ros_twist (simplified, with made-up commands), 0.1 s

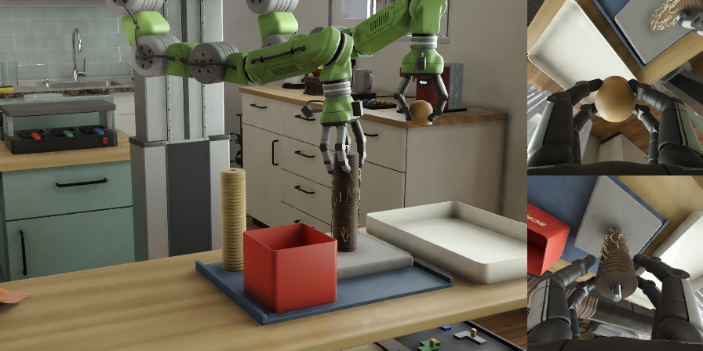R 590 83 233, 12 7 -99, -48 87 0, 53, tips 18 -35 146, 18 34 146, -18 34 146, -18 -33 146. L 590 294 326, 0 0 -100, -71 -70 0, 33, tips 19 24 145, 18 -24 145, -18 -24 145, -18 25 146. Base. Camera 1865 -860 556, -85 49 -22, 50 87 -1

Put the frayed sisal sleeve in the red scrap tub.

right_twist: {linear: {x: -0.001, y: 0.001, z: -0.067}, angular: {x: 0.00, y: 0.00, z: 0.00}}
right_gripper: {position: 0.060}
right_thumb: {thumb_x: 0.000, thumb_y: 0.000, thumb_z: 0.000}
right_index: {index_x: 0.000, index_y: 0.000, index_z: 0.000}
right_middle: {middle_x: 0.000, middle_y: 0.000, middle_z: 0.000}
right_ring: {ring_x: 0.000, ring_y: 0.000, ring_z: 0.000}
left_twist: {linear: {x: 0.000, y: 0.000, z: 0.000}, angular: {x: 0.00, y: 0.00, z: 0.00}}
left_gripper: {position: 0.018}
left_thumb: {thumb_x: 0.000, thumb_y: 0.000, thumb_z: 0.000}
left_index: {index_x: 0.000, index_y: 0.000, index_z: 0.000}
left_middle: {middle_x: 0.000, middle_y: 0.000, middle_z: 0.000}
left_ring: {ring_x: 0.000, ring_y: 0.000, ring_z: 0.000}
cmd_vel: {linear: {x: 0.000, y: 0.000}, angular: {z: 0.00}}
